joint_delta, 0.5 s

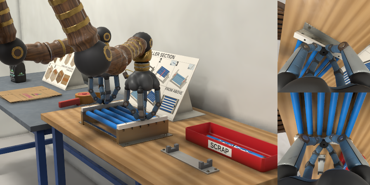R joints 15 20 -55 83 17 -95 80, 592 1 95, 0 0 -100, 76 -64 0, 23, tips 0 -21 178, 22 -3 177, 3 21 177, -20 2 176. L joints 14 7 -7 92 1 -98 -112, 592 316 95, 0 0 -100, 25 97 0, 22, tips 0 21 177, 21 -3 177, -3 -21 177, -21 3 176. Torso joints 668. Base. Camera -309 -1431 582, 51 83 -23, 85 -53 -2

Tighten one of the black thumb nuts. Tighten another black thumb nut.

R499500501501500498504504t500497500i502501500m500502500r497500500 L500501500501500497495504t500502500i502500500m500499500r499500500 B500500500
